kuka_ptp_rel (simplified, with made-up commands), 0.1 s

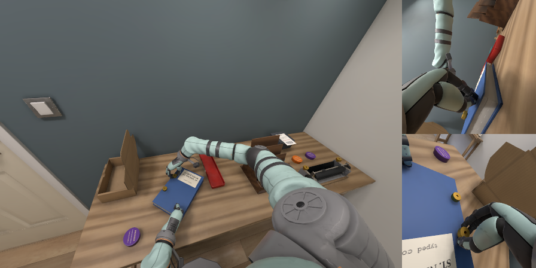R joints 46 51 -51 79 110 -62 -35, 510 -215 45, 0 -1 -100, 32 95 -1, 14, tips 12 26 104, 20 53 105, 5 52 105. L joints 16 8 -64 96 -36 -35 47, 354 -143 40, 63 -29 -72, -33 73 -59, 0, tips 11 -39 102, 18 -42 105, 3 -42 106. Torso joints 282. Base. Camera 108 -54 644, 62 -49 -61, -59 -81 5

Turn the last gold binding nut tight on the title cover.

R: PTP_REL {A1 -0.36, A2 1.22, A3 -1.19, A4 2.98, A5 -7.01, A6 3.62, A7 10.03}
R: GRIP(0.4)
